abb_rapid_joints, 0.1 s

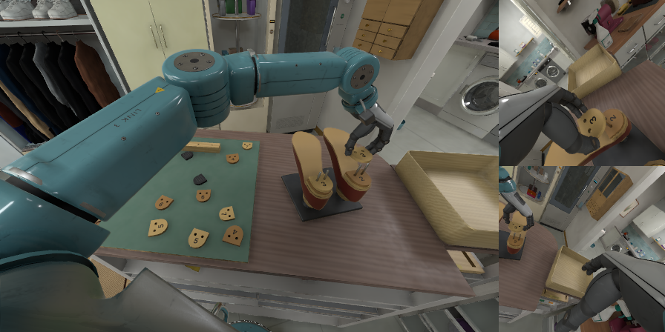R joints 144 75 -95 108 95 -95 34, 420 -379 403, 0 0 -100, 100 0 0, 96, tips 15 -12 123, 21 106 124, 4 106 125. L joints 105 5 -96 59 100 -53 1, 598 -63 206, 0 0 -100, -60 80 0, 49, tips 15 -12 124, 24 -76 125, 7 -75 125. Torso joints 333. Base. Head 27 45. Camera 132 37 512, 64 32 -70, 45 -89 0
T_ROB_R: MoveAbsJ [143.9,74.5,-94.8,108.0,94.5,-94.5,33.6], vmax, fine, tool0;
T_ROB_R: g_MoveTo 96.0;
T_ROB_R: Set_thumb [15.0,-12.0,123.1];
T_ROB_R: Set_index [21.2,105.6,124.3];
T_ROB_R: Set_middle [4.0,106.3,125.3];
T_ROB_L: MoveAbsJ [105.1,4.6,-96.3,58.6,100.1,-52.9,0.7], vmax, fine, tool0;
T_ROB_L: g_MoveTo 48.6;
T_ROB_L: Set_thumb [15.4,-11.9,124.4];
T_ROB_L: Set_index [24.3,-75.6,125.5];
T_ROB_L: Set_middle [7.0,-75.4,125.4];
Set_torso [332.6];
Set_base [0.0,0.0,0.0];
Set_head [26.6,44.6];

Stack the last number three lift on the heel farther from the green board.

T_ROB_R: MoveAbsJ [143.9,74.5,-94.8,108.0,94.5,-94.5,33.7], vmax, fine, tool0;
T_ROB_L: MoveAbsJ [104.3,2.3,-96.4,58.4,98.9,-52.2,2.1], vmax, fine, tool0;
T_ROB_L: g_MoveTo 34.0;
T_ROB_L: Set_thumb [15.9,-24.3,123.4];
T_ROB_L: Set_index [23.7,-69.6,124.8];
T_ROB_L: Set_middle [6.0,-69.4,123.4];
Set_head [26.4,44.5];
